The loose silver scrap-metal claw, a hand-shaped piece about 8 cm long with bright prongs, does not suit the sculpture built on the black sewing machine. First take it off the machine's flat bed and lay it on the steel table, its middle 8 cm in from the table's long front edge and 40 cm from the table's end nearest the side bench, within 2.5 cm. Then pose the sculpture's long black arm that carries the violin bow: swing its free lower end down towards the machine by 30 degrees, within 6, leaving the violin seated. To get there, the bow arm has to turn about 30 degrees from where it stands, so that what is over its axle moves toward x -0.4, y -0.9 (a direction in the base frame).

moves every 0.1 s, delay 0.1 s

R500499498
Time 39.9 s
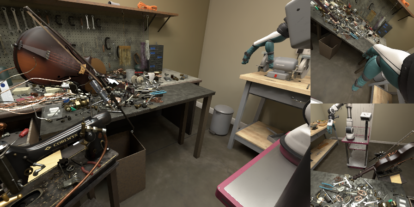C524 R619525427500600500446500584096t515488623i521606624m504606625r487607622e655445316

Rm500498500
Ri498500500m500481499r500489501
R499498499i496500500m500456485r500458494
Ri495500500m502444462r502436467
Rm502457456r503447447
Ri498500500m502480467r502475456
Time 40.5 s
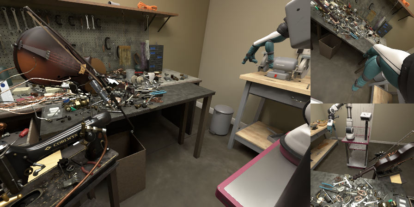C524 R618525427500600500446500584074t515488623i516605624m505548592r489544593e655445317

Rr501495477
Rm500498493r500499493
Rt500501500i499499500m500500495r500500495
R493497498t500511501i499489501r500501496
R482495497t500512501
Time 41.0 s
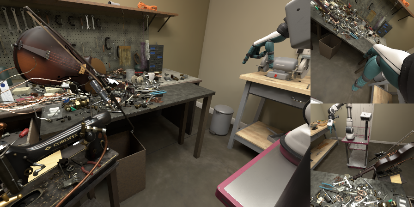C524 R617524427500600500445500584062t515494624i515598625m506543574r490540567e655445316

R468493496t500515501i500485501
R456490495501500499500t500513500i500487500
R448489494t500513500i500487500
R445489493502501498500t500513500i500488500
R446491493t500512500i500489500
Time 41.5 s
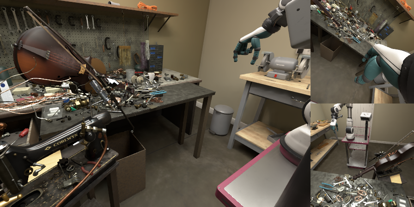C524 R596520424502600501446500584035t515512624i515581625m506543574r490540566e648443317

R446492491502501498500t500504500i501495500
R446493490t501516497i502483497m500500498r500500498
R448495489501501499500t500502500i500497500m500500501r500501500
R448496489501501499500t500502500m500500501r500500501
R450498488501501499500t500507499i500494499m501500500r500500499
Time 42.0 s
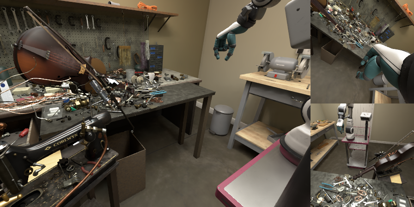C524 R566518418506600504448500585020t515522624i515571625m506543574r490540566e637441320

R451499486501501500500t499499500i499502500m500501500r500499500
R452501485501501500500
R454502484501501501500m500500501r500500501
R456504484t500497501
R458505483500501501500
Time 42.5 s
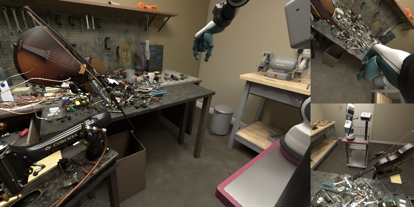C524 R545519411506600505449499586021t515522624i515572625m506544574r490540566e628440327

R460505483500501502500
R464506484500501503500
R468507485499501502500e490498525
R472507486499501502500e493498531
R476506487499501502500e499498539
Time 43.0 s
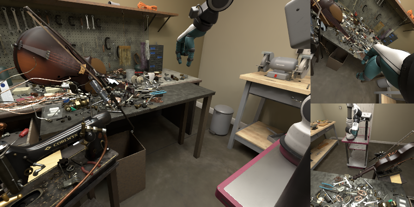C524 R527523403504600504451498587022t515521624i515572625m507543574r490540566e623438339

R481505488499501502500
R484503491
R483504490499500502500
R479506488499500503500
R475509484499501503500
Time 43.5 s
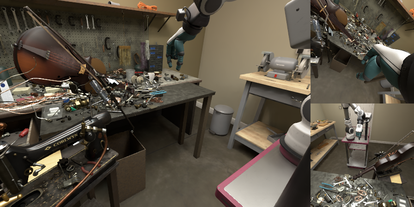C524 R516526397499600502452498588022t515521624i515572625m507543574r490540566e622440363

R471512481499501503500e477512541
R465515477499501503500
R461518474498502505500
R459521471497502505500
R459522470497501506500e456521522
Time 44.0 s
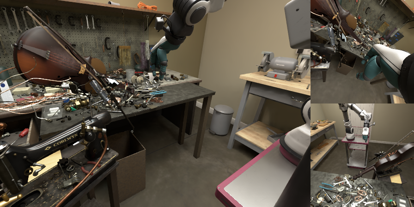C524 R497536384493600498455498589022t515521625i515572625m507543574r490540566e605447380

R459524469498501506500e454522518
R461525469498501506500e455523511
R462526469497501506500e455523506
R463528468497502505500e455525503
R464528468497502505500e455526499
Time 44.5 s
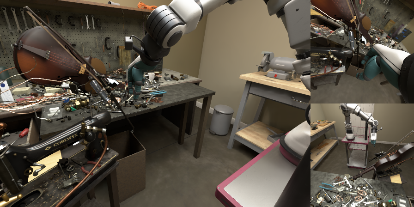C524 R479548369484599494457499590022t515521624i515572625m507543574r490540566e581459384

R465529468498501506500e457527496
R466530469498501506500
R466532467498501505500
R467532467497501505500
R469533468498500505500e463533488
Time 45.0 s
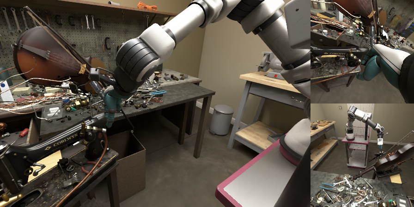C524 R460567350475596489460500591022t515521625i515572625m507543574r490540566e560474379

R470535470498500504500
R471536470498501504500
R472537472498501504500
R475537474
R480534481499500503500e477533487
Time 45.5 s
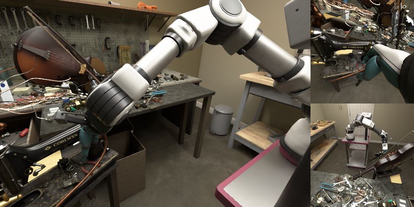C524 R447584336471595487460500592022t515521625i515572625m507543574r490540566e543492369

R487525489e484525493
R493515496
R498505498
hold
hold
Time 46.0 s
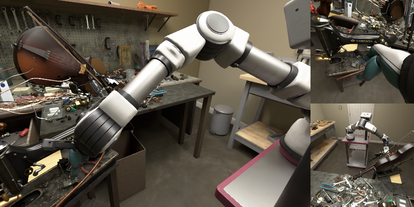C524 R443592333469594486460500592022t515521625i515572625m507543574r490540566e538499367

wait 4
R502497500
R502496500
hold
hold
hold
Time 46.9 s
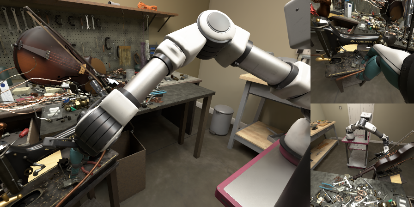C524 R443591333469594486460500592022t515521625i515572625m507543574r490540566e539498367

R497507503
R494516507500501500500
R490526511
R488529513
R487530515
R486527514
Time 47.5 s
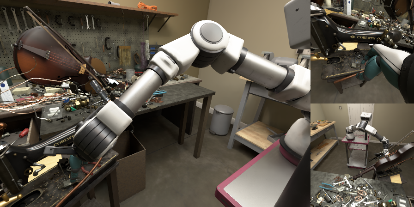C524 R437604339469594487461500592022t515521625i515572625m507543574r490540566e534508367

R486523513e492527503
R485521512
R487519512
R488517508
R492515505
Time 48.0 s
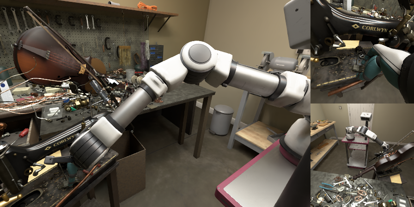C524 R430615344469594487461500592022t515521625i515572625m507543574r490540566e531520367

R495513501
R497510500
R498510498
R499505499
hold
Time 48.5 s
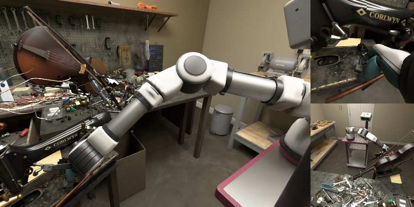C524 R427622345469594487461500592022t515521625i515572625m507543574r490540566e529526365

R501498499
hold
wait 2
Rt500506500i500496501
hold
Rt500506500i500495500
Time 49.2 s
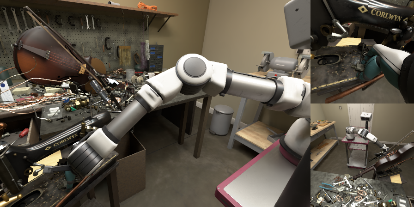C524 R427622344469594487461500592017t515525625i515570626m507543574r490540566e529526365

Rt500505500i500493500
Rt500505500i500493500
Rt500502500i500498500
Rt501515496i502485495m500500499r500500499
Rt503529488i505472487m500500497r500500497
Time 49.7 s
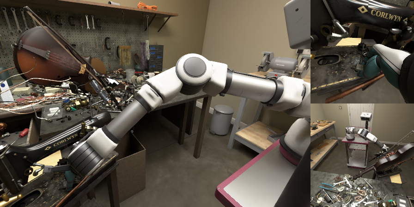C524 R427622344469594487461500592011t515528625i515565626m507543574r490540566e529526365

Rt505540481i508462480
Rm500500497r500500497
R500494498i501463480m500500497r500500497
R502488499t508538482i505463481m500500497
R505481498t508538481m500500497r500500497
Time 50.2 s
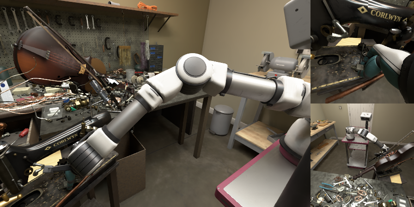C524 R428621344469594487461500592009t514530624i516564625m507544569r490540561e530525365

R507477496
R511475493m500500497r500501497e506481505
R516474490
R519473487
R520471485t504537482m500500497r500501498
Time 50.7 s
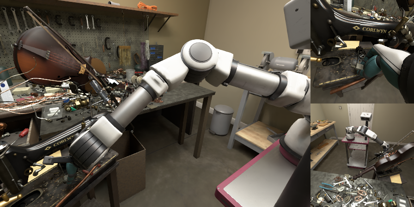C524 R435608340468594487461500592008t517530624i516565625m507544566r490541558e533513367

R520468486
R520465489
R517467492m500501499r500501499e512475504
R513473494
R509482497
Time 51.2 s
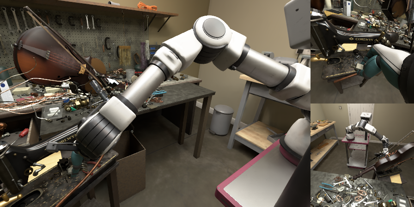C524 R442594336468594487461500592009t517530624i516564625m507544563r490543556e538500368

hold
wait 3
R501498499
hold
R501498498
hold
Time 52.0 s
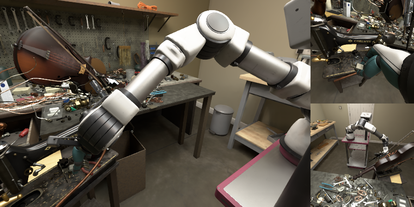C524 R443592336469594487461500592009t517530624i516564625m507545563r490543556e539498368

hold
hold
R506489502
R513479505500501500500
R522470514
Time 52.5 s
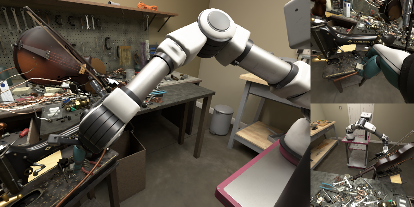C524 R446589336469594487462500592009t517530624i516564625m507545563r490543556e541495369

R528467523
R533466532499501499500e533466526
R534468536499502499500e535468527
R533472539
R533475539500501499500
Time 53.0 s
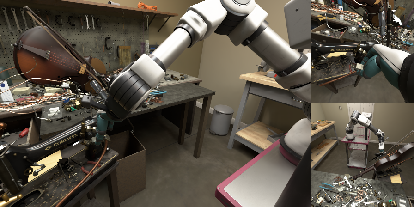C524 R462572355469594487463501593009t517530624i516564625m507545563r490543556e557477381

R534477543t502537482
R533479544499501499500e540475519
R532483544499501499500e539479519
R532485546e539481516
R532486546500501500500e538482512
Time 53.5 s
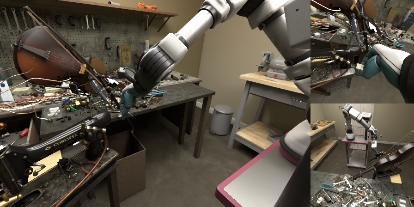C524 R478564379470594486465502594009t515530624i516565625m507545563r490543556e578465391

R531488547e537484510
R531490549500501499500e536486509
R530492548500501499500e533489508
R530493548e532491508
R529494548500501500500e530493508
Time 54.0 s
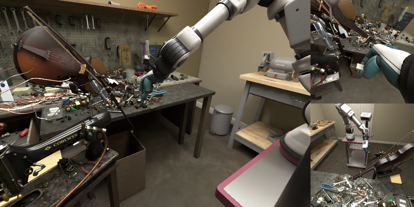C524 R492560405470594486466503594009t515531624i516565625m507545563r490543556e596457396

R529496548e527495508
R529498550500501500500e526497509
R528499549e524499510
R527500549501501500500e522502512
R528501550
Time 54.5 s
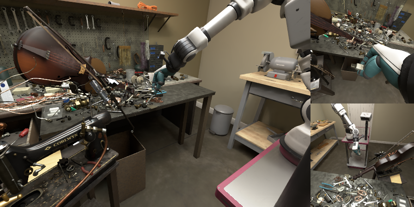C524 R506560431470594487468503595009t515531624i516565625m507545563r490543556e609456401

R528503551
R527504550
R525506549500501500500
R526507550
R525508550e518516523
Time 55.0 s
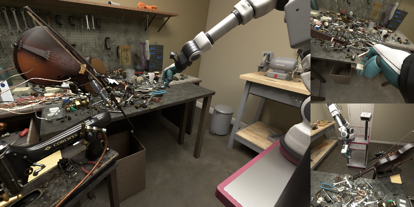C524 R518564458470594487469503595009t515531624i516565625m507545563r490543556e618460410

R525509549501500501500e518518525
R525511551e518521526
R524511549e516522525
R523513549501501500500e516525527
R523514549
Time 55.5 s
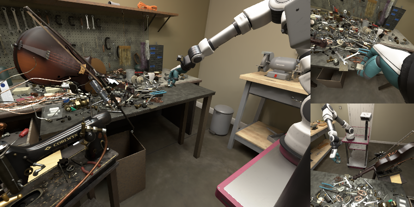C524 R530571484469594488469502595009t515531624i516565625m507545563r490543556e627470423

R523515549
R522517549501500501500
R521519547
R520520547e518543527
R520522548e517547527
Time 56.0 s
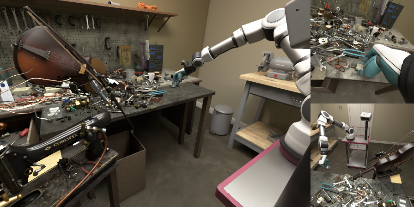C524 R540581510468594488469501595009t515531624i516565625m507545563r490543556e635489437

R520525547501501501500e514549525
R518527543
R516530537
R512532528501500500500
R505528515
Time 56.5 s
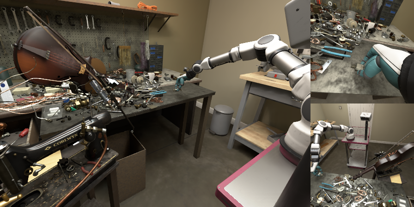C524 R547595529468594489469501595009t515531624i516565625m507545563r490543556e639512448

R501523504
R499517499
R500515498
R500507498
hold
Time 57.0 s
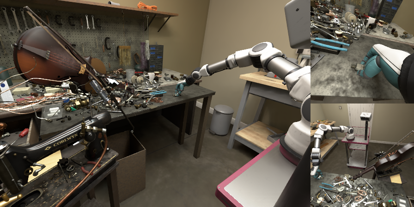C524 R547605530468594489469500595009t515531624i516565625m507545563r490543556e637517449

hold
R499498499
Rt503529488i505470487
Rt501510497i501489497
Rt500499500i500501500
Rt500497500i500503500
Rt500496500i501505500
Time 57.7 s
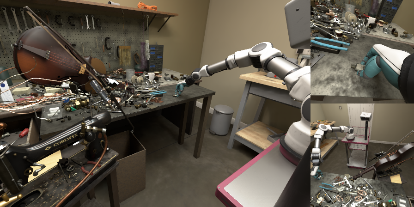C524 R547605530468594489469500595013t515528624i515567626m507545563r490543556e637517449

Rt500493500i500507500m500499505r500498504
Rm500498507r500497506
Rt500497500i499502500m500498508r500498508
R500497499m499500506
R500491499i500498500m499501504r500500504e504502500
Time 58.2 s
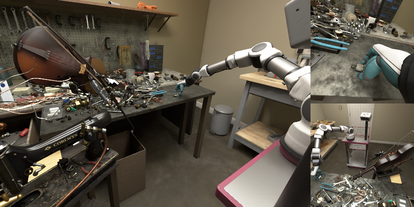C524 R547605530468594489469500595021t515522624i515572625m507542571r490540563e637517449

R500483499m500500502
R500476498m500501502r500500502
R500473498
R500476499
R500482499
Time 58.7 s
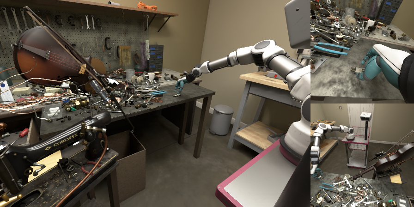C524 R547595530468594490469500595021t515522624i515571626m506544574r490540566e639512448

R499489498
hold
hold
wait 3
R499499499
hold
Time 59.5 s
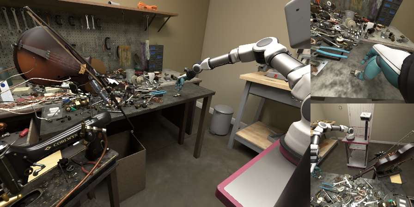C524 R547593530468594489469500595021t515522624i515571626m506544574r490540566e639511447

R499498499
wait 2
R500489493500500502500t500505500i500494500
R500480486500501504500t500511500i500488500
R499474474500501508500t500511500i501487500e517474488
R497476463499501511500t500511500i500494500e519468484
